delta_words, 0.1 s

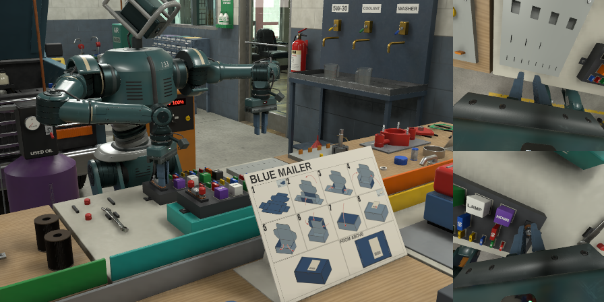R -195 518 1387, 0 100 -1, -35 -1 -94, 12. L 121 434 1679, 0 100 0, -84 0 -54, 20. Base. Camera 1431, 0 29 96, 100 0 0

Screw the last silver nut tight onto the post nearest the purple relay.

R down 4 close 5 L right 0 tipaway 0 B500500500
